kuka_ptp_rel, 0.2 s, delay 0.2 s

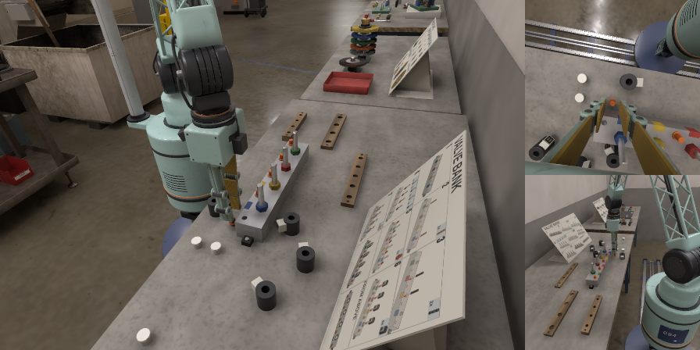R joints 136 26 129 0 25 131, -374 -394 64, 0 0 -100, 100 6 0, 34. Torso joints 37. Base. Camera -866 -736 582, 72 36 -59, 40 -91 -7

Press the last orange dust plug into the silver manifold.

PTP_REL {A1 0.00, A2 1.02, A3 0.41, A4 0.00, A5 -1.45, A6 -0.01}
